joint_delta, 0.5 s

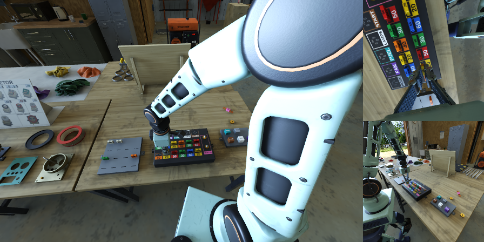R joints -29 20 32 126 -18 38 -40, 232 319 92, 0 0 -100, -92 -40 0, 8. Torso joints 375. Base. Camera -7 159 657, 61 20 -77, 31 -95 0

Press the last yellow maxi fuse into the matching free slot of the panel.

R481529482504473472524492
